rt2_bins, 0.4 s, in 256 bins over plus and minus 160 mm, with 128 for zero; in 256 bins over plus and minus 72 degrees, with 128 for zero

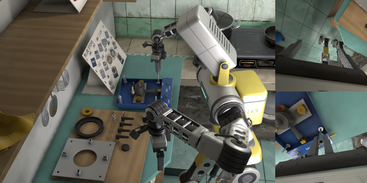R 215 -585 127, 0 1 -100, -46 -89 -1, 16. L 340 250 321, 0 0 -100, 0 -100 0, 110. Base. Camera 467 1188 1338, -6 -79 -61, -99 11 -5

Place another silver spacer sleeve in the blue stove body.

0 128 130 120 128 128 128 231 128 128 128 128 128 128 0 128 128 128
